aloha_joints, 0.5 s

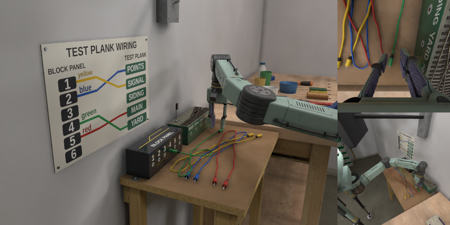R joints -22 101 81 82 -99 -101 28, 765 -195 904, 0 0 -100, 100 1 0, 30. Torso joints 588. Base. Camera 409 970 1304, 43 -86 -28, -90 -44 0
[-0.380, 1.756, 1.408, 1.426, -1.733, -1.757, 0.486, 0.25, 0.588, 0.000, 0.000, 0.000]

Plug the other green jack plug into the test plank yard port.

[-0.358, 1.759, 1.404, 1.408, -1.731, -1.764, 0.510, 0.25, 0.588, 0.000, 0.000, 0.000]
